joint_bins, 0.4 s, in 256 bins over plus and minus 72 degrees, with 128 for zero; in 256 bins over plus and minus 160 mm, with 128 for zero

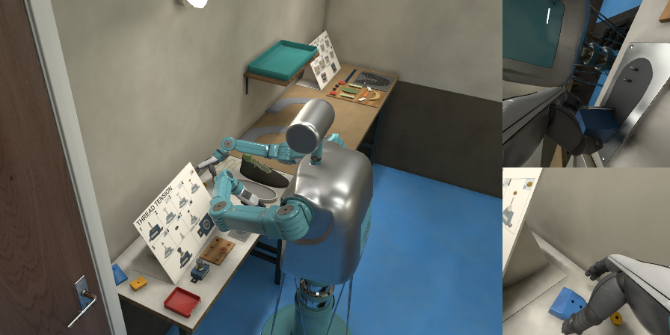R joints 57 26 -37 60 77 -60 -3, 626 -163 74, -19 50 -85, 94 34 0, 90, tips 15 -5 124, 21 100 125, 4 101 125. L joints 73 -5 -87 62 112 -80 -132, 357 -134 50, -3 -48 -88, 100 -6 -1, 42, tips 15 -17 124, 21 -74 126, 4 -72 126. Torso joints 296. Base. Camera -251 1302 1405, 32 -74 -59, -91 -41 2

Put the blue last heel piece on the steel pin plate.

125 126 123 133 117 134 133 202 128 133 128 128 125 128 128 125 128 129 129 128 129 128 128 129 127 128 135 129 128 122 129 128 123 129 128 128 128 128
